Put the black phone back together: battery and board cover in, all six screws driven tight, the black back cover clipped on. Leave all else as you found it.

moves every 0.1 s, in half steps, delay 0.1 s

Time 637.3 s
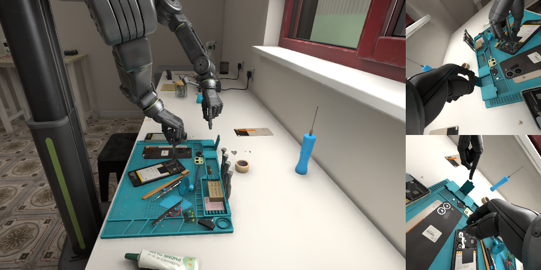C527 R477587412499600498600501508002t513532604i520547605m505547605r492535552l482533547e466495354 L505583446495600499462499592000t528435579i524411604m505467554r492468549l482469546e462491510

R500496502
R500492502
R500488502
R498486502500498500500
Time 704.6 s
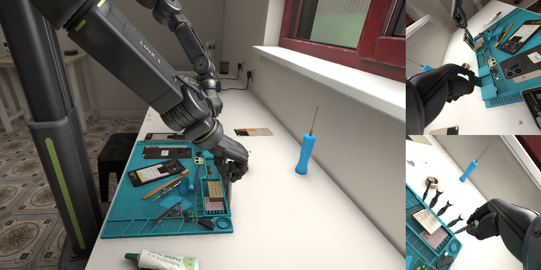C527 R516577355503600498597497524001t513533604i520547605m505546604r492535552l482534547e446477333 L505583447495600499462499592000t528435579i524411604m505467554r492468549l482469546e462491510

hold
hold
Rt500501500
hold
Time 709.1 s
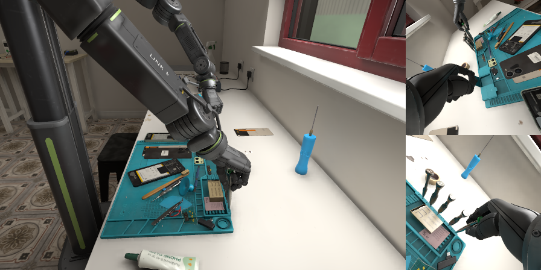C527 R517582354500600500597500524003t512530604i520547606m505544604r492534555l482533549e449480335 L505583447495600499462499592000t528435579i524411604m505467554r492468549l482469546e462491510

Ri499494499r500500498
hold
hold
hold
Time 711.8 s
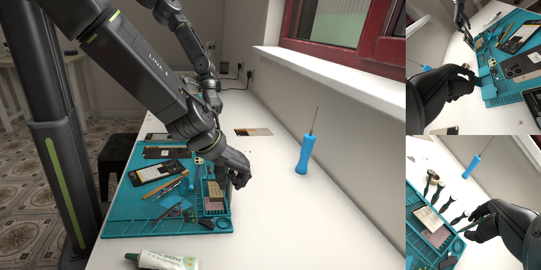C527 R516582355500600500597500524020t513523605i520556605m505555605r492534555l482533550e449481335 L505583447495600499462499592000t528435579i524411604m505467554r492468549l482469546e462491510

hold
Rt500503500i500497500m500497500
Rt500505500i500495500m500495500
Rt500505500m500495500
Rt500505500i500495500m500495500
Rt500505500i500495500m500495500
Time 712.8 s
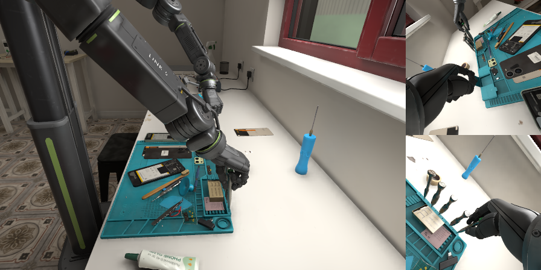C527 R516582355500600500597500524004t513530605i520546606m505548606r492534555l482533550e449481335 L505583447495600499462499592000t528435579i524411604m505467554r492468549l482469546e462491510

Rt500506498m500496498r500500498l500500498
hold
Rr500500498
Rr500500498l500501498
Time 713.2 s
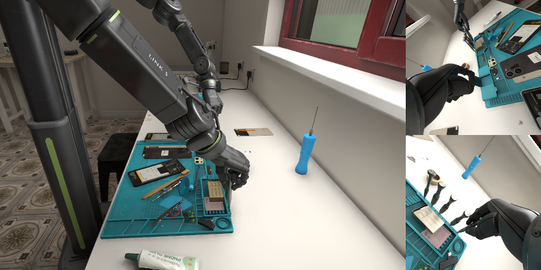C527 R516582355500600500597500524003t513531605i520546605m506548606r492534554l482533549e449481335 L506583446495600499462499592000t528435579i524411604m505467554r492468549l482469546e462491510

hold
hold
hold
hold
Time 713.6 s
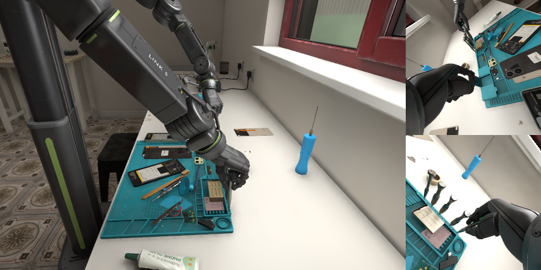C527 R516582355500600500597500524003t513531605i520546605m506548606r492534552l482534547e449481335 L506583447495600499462499592000t528435579i524411604m505467554r492468549l482469546e462491510

hold
R498498500
R500498498
R500496498
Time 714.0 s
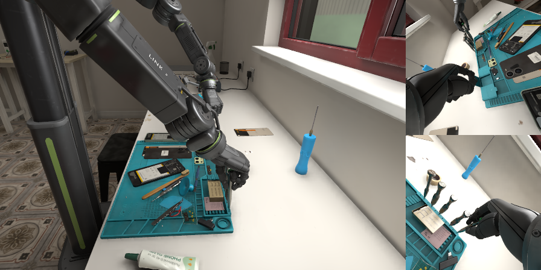C527 R516582355500600500597500524003t513531605i520546605m506548606r492534552l482534547e449481335 L505583446495600499462499592000t528435579i524411604m505467554r492468549l482469546e462491510

hold
R498490500
R498488502
hold
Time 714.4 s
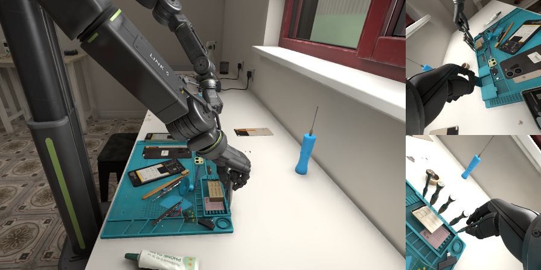C527 R517582354500600500597500524003t513531605i520546605m506548606r492534552l482534547e449480335 L506583446495600499462499592000t528435579i524411604m505467554r492468549l482469546e462491510

R496492501
hold
hold
hold
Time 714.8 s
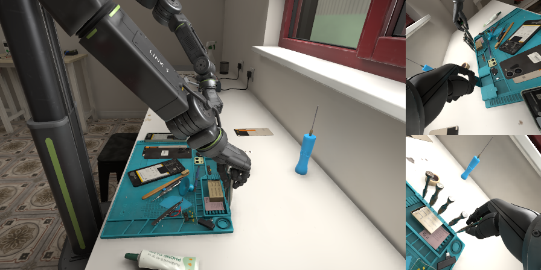C527 R517581354500600500597500524003t513531605i520546605m506548606r492534552l482534547e449479335 L506583446495600499462499592000t528435579i524411604m505467554r492468549l482469546e462491510

hold
hold
R498494502
R498490502
R498484502
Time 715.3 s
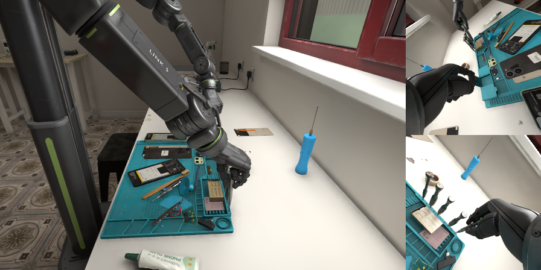C527 R517580354500600499597500524003t513531605i520546605m506548606r492534552l482534547e449479334 L505583446495600499462499592000t528435579i524411604m505467554r492468549l482469546e462491510

R496480501
R496474501
R496472501500498500500
R492472499500490500500
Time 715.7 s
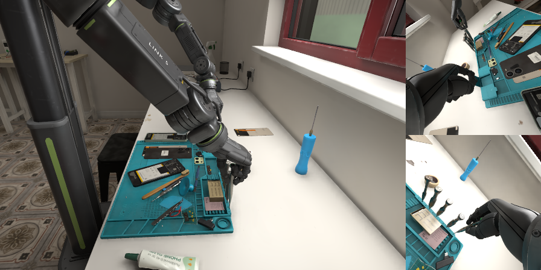C527 R517577354500600499597500524003t513531605i520546605m506548606r492534552l482534547e449476333 L505583446495600499462499592000t528435579i524411604m505467554r492468549l482469546e462491510

R486472498500478500500
R477470494500462500500
R467466493500444500500
R453464489500428500500
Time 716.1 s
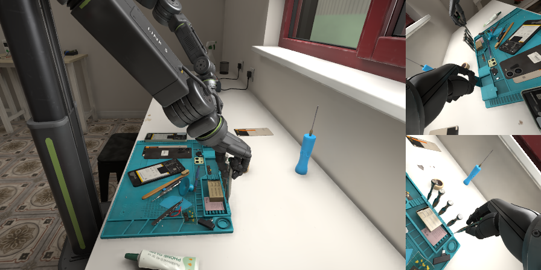C527 R514573354500600499591500540003t513531605i520546605m506548606r492534552l482534547e451469331 L506583446495600499462499592000t528435579i524411604m505467554r492468549l482469546e462491510

R440466484502418500500
R428476483502410500500
R422486482502408500500
R420494481500406502500
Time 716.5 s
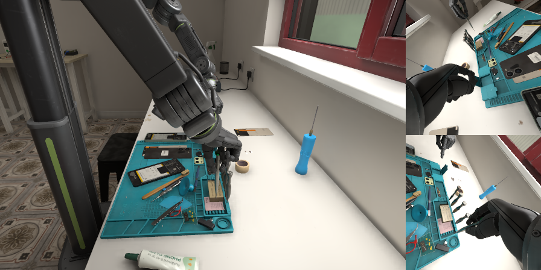C527 R505568351501600500563499578003t513531605i520546605m506548606r492534552l482534547e452462330 L505583446495600499462499592000t528435579i524411604m505467554r492468549l482469546e462491510

R418498479500406502500
R420498481500404502500
R420500481500404502500
R426504482500404502500
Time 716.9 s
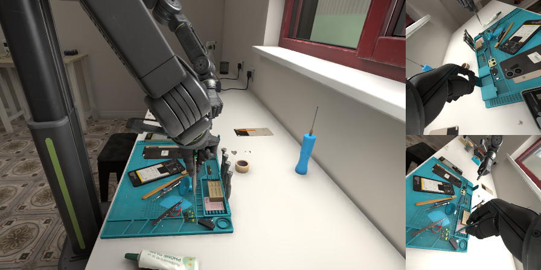C527 R493568348501600500516499599003t513531605i520546605m506548606r492534552l482534547e452462330 L506583446495600499462499592000t528435579i524411604m505467554r492468549l482469546e462491510

R430512483500404502500
R439526486500406500500
R447540488500408500500
R459548491500416500500
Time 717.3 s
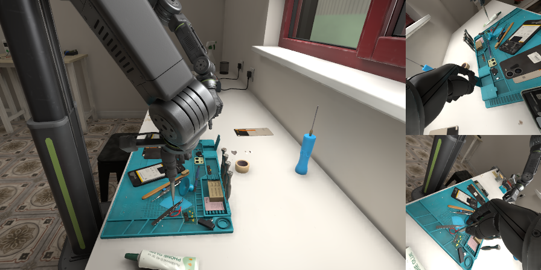C527 R483572346501600501465499594003t513531605i520546605m506548606r492534552l482534547e453467331 L505583447495600499462499592000t528435579i524411604m505467554r492468549l482469546e462491510

R467548493498426502500
R476538496498442502500
R482528499498458500500
R490516500500476500500
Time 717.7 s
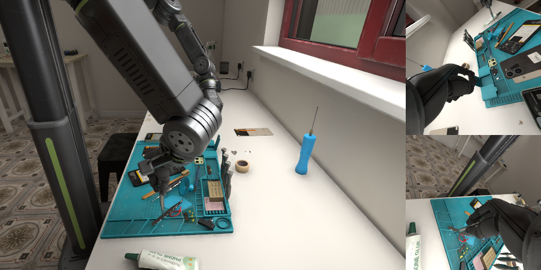C527 R478579345500600501434499575003t513531605i520546605m506548606r492534552l482534547e455474335 L506583446495600499462499592000t528435579i524411604m505467554r492468549l482469546e462491510

R494506501500488500500
hold
hold
R498498502
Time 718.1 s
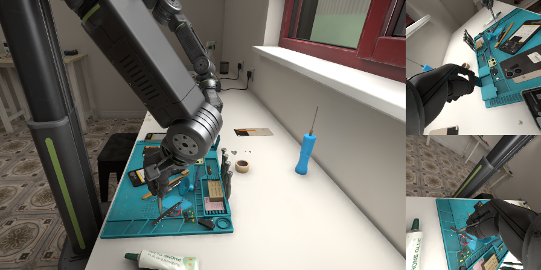C527 R478580345500600501430499572003t513531605i520546605m506548606r492534552l482534547e455475335 L506583446495600499462499592000t528435579i524411604m505467554r492468549l482469546e462491510

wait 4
R498504502
R498508502
R497510504
R498510502
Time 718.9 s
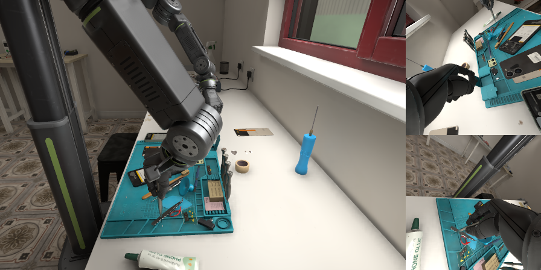C527 R478581345500600501430499572003t513531605i520546605m506548606r492534552l482534547e456476336 L505583446495600499462499592000t528435579i524411604m505467554r492468549l482469546e462491510

R498508502
hold
R498502500
R498500498
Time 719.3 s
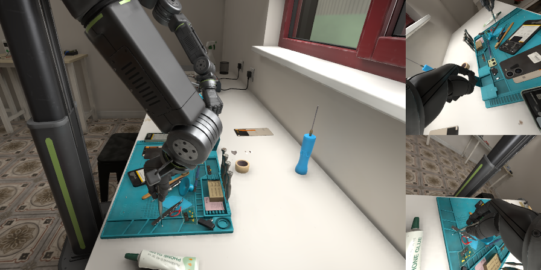C527 R478582345500600501430499572003t513531605i520546605m506548606r492534552l482534547e456477336 L506583446495600499462499592000t528435579i524411604m505467554r492468549l482469546e462491510

hold
R500498498
hold
R500498498
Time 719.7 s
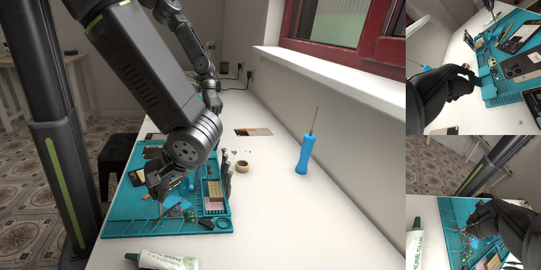C527 R478582344500600501430499572003t513531605i520546605m506548606r492534552l482534547e456478337 L505583446495600499462499592000t528435579i524411604m505467554r492468549l482469546e462491510

hold
hold
R498494502
R498492502
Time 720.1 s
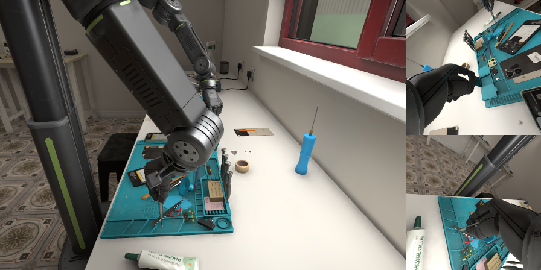C527 R478582344500600501430499572003t513531605i520546605m506548606r492534552l482534547e456478337 L505583447495600499462499592000t528435579i524411604m505467554r492468549l482469546e462491510

R498486502
R498484502
R498486502
hold
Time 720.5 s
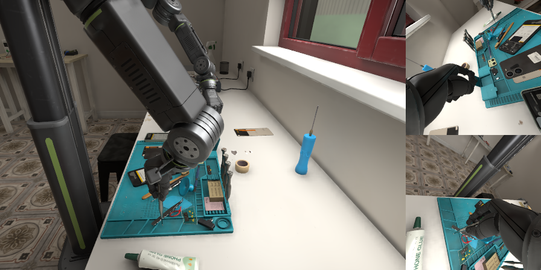C527 R478580344500600501430499572003t513531605i520546605m506548606r492534552l482534547e456476336 L505583446495600499462499592000t528435579i524411604m505467554r492468549l482469546e462491510

hold
hold
hold
hold
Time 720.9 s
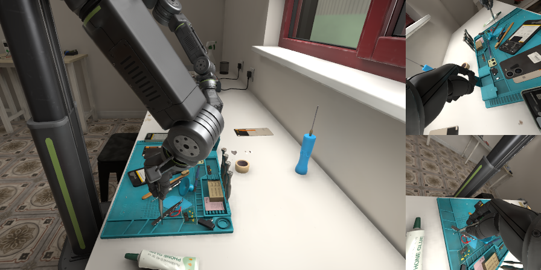C527 R478580344500600501430499572003t513531605i520546605m506548606r492534552l482534547e456476336 L506583446495600499462499592000t528435579i524411604m505467554r492468549l482469546e462491510

hold
R497486508500492500500
R496474515500484498500
R494458527500470498500
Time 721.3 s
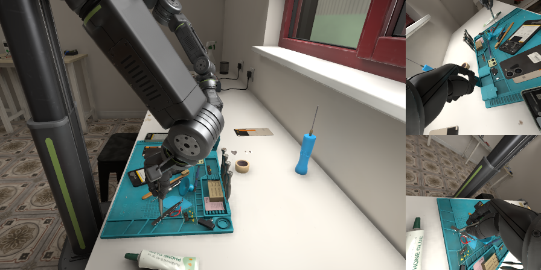C527 R478579345500600501428499569003t513531605i520546605m506548606r492534552l482534547e456474335 L506583446495600499462499592000t528435579i524411604m505467554r492468549l482469546e462491510

R492448539500460498500
R491446555500450498500
R491452569500446498500
R489468583500442498500
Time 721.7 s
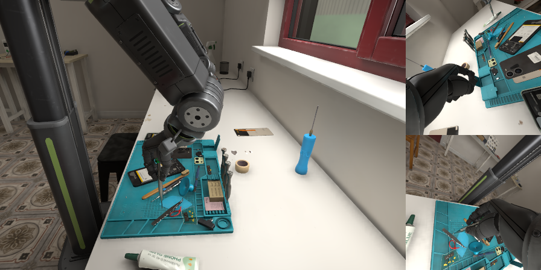C527 R477571352501600501413500549003t513531605i520546605m506548606r492534552l482534547e456468333 L505583447495600499462499592000t528435579i524411604m505467554r492468549l482469546e462491510

R490482591500440500500
R489492597500440500500
R488496601500440500500
R490498604500440500500
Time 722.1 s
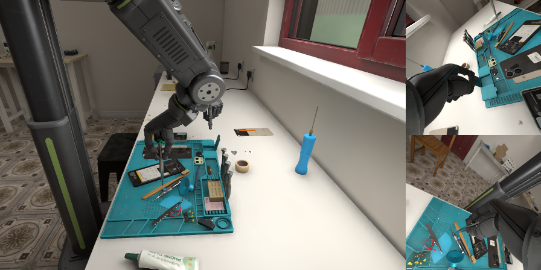C527 R476569367501600501402500518003t513531605i520546605m506548606r492534552l482534547e459472335 L506583447495600499462499592000t528435579i524411604m505467554r492468549l482469546e462491510

R489498606500440500500e544544543
R487498605500440500500e555540551
R488498603500440500500e564534559
R488498603500440500500e574528570
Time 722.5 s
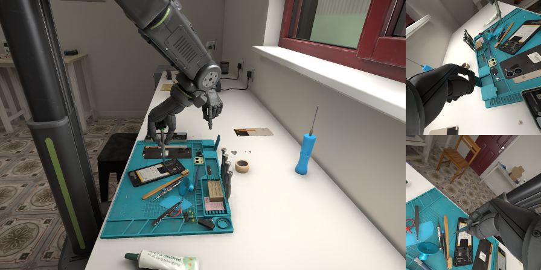C527 R475569384500600502401500485003t513531605i520546605m506548606r492534552l482534547e466478343 L505583446495600499462499592000t528435579i524411604m505467554r492468549l482469546e462491510

R488500601500440500500e582520582
R489510595500440500500e584516594
R491522586500442500500e577520601
R491538571500446500500e565524603
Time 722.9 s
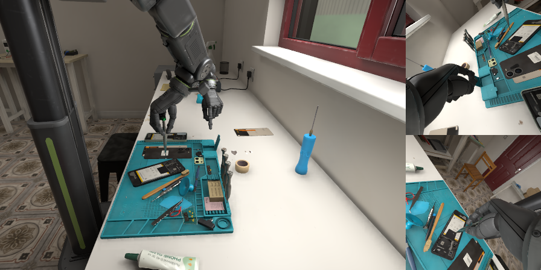C527 R473570400500600502412500453003t513531605i520546605m506548606r492534552l482534547e479482356 L506583447495600499462499592000t528435579i524411604m505467554r492468549l482469546e462491510

R493546558500450500500e551524597
R493544541500460500500e536522581
R495536530500470500500e525516563
hold
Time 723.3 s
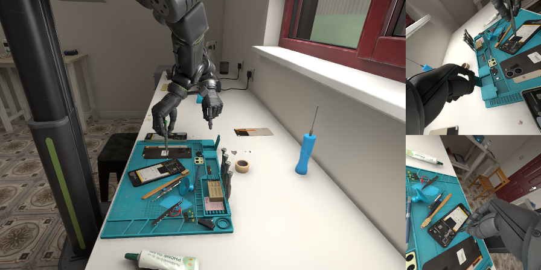C527 R473578407499600501426500433003t513531605i520546605m506548606r492534552l482534547e486486370 L506583447495600499462499592000t528435579i524411604m505467554r492468549l482469546e462491510

R497510508
hold
R498500502
hold
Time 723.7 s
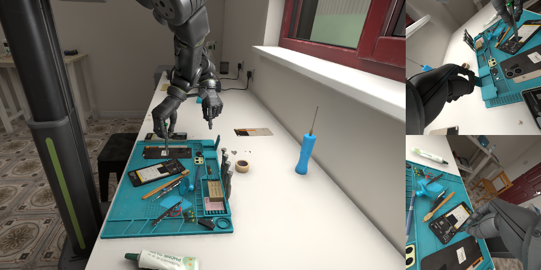C527 R473579408499600501428500430003t513531605i520546605m506548606r492534552l482534547e487486372 L506583446495600499462499592000t528435579i524411604m505467554r492468549l482469546e462491510

hold
hold
hold
hold
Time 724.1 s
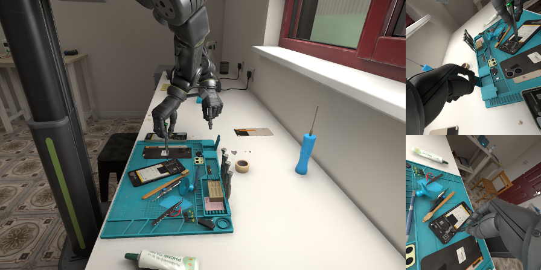C527 R473579408499600501428500430003t513531605i520546605m506548606r492534552l482534547e487486372 L506583447495600499462499592000t528435579i524411604m505467554r492468549l482469546e462491510

hold
hold
R498500500
hold
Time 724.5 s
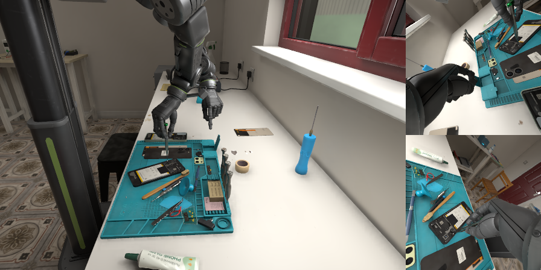C527 R473579408499600501428500430003t513531605i520546605m506548606r492534552l482534547e487486372 L506583447495600499462499592000t528435579i524411604m505467554r492468549l482469546e462491510

hold
Re507492507
Re519482519
Re530470531
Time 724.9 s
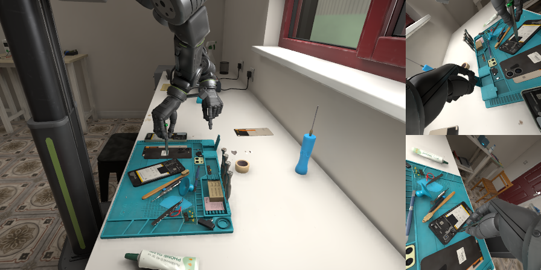C527 R473579408499600502428500431003t513531605i520546605m506548606r492534552l482534547e488485373 L506583447495600499462499592000t528435579i524411604m505467554r492468549l482469546e462491510

Re535464538
Re529468533
hold
hold
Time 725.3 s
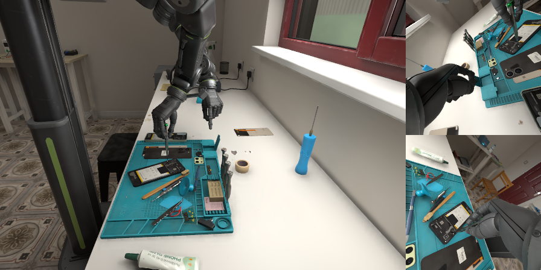C527 R473579408499600502428500431003t513531605i520546605m506548606r492534552l482534547e493480378 L506583447495600499462499592000t528435579i524411604m505467554r492468549l482469546e462491510

R498498500
hold
hold
R499498504
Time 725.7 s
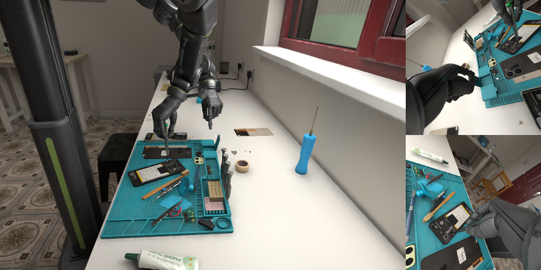C527 R473579408499600501428500430003t513531605i520546605m506548606r492534552l482534547e493480378 L506583446495600499462499592000t528435579i524411604m505467554r492468549l482469546e462491510

R499498506
R499498508498500500500
R499500508
hold
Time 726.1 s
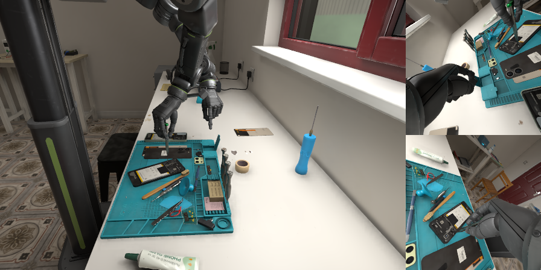C527 R473579409499600501428500431003t513531605i520546605m506548606r492534552l482534547e493480379 L506583447495600499462499592000t528435579i524411604m505467554r492468549l482469546e462491510

hold
hold
hold
hold
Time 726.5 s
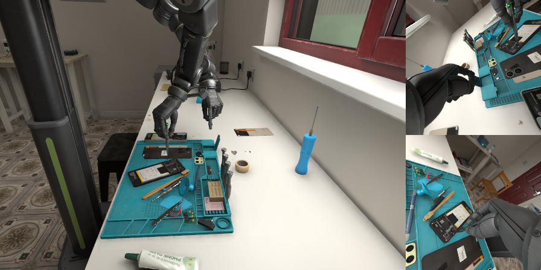C527 R473579409499600501428500431003t513531605i520546605m506548606r492534552l482534547e493481380 L506583447495600499462499592000t528435579i524411604m505467554r492468549l482469546e462491510

hold
hold
R500500502498500502500
R501500504496500501500
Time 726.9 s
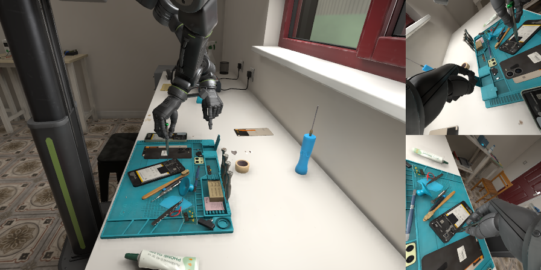C527 R473579409499600500428499430003t513531605i520546605m506548606r492534552l482534547e493481380 L506583447495600499462499592000t528435579i524411604m505467554r492468549l482469546e462491510

hold
hold
hold
hold
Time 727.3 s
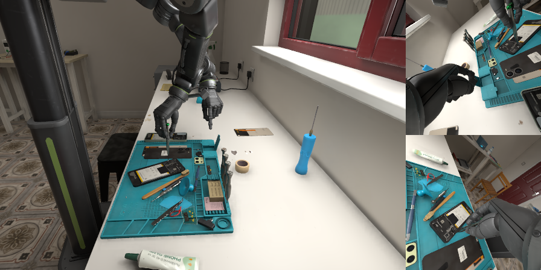C527 R474579410498600499428498431003t513531605i520546605m506548606r492534552l482534547e493481381 L506583447495600499462499592000t528435579i524411604m505467554r492468549l482469546e462491510

hold
hold
hold
R496498499
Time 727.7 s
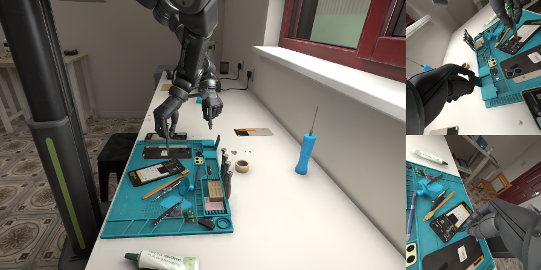C527 R474579410498600499428498431003t513531605i520546605m506548606r492534552l482534547e493481381 L506583447495600499462499592000t528435579i524411604m505467554r492468549l482469546e462491510

R494498499
hold
hold
hold
